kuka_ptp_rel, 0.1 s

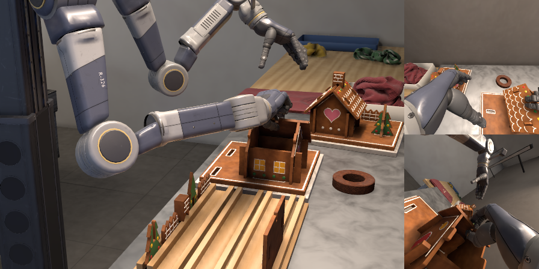R joints 40 28 -79 84 93 -31 -87, 490 81 150, 43 53 -73, 8 78 62, 7, tips 17 38 123, 21 62 124, 3 59 121, -10 40 66, -21 39 60. L joints 25 29 6 102 34 -98 5, 512 281 255, 9 -50 -86, -99 -17 0, 96, tips 15 12 123, 21 -106 124, 4 -106 125, -13 -107 122, -28 -104 102. Torso joints 707. Base. Camera 415 -1183 559, -8 94 -33, 100 8 0

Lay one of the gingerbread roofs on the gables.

R: GRIP(23.5)
R: SET_thumb({thumb_x -1.0, thumb_y -8.3, thumb_z 0.9})
R: SET_index({index_x 1.3, index_y 6.6, index_z 1.0})
R: SET_middle({middle_x -0.1, middle_y 8.5, middle_z 2.0})
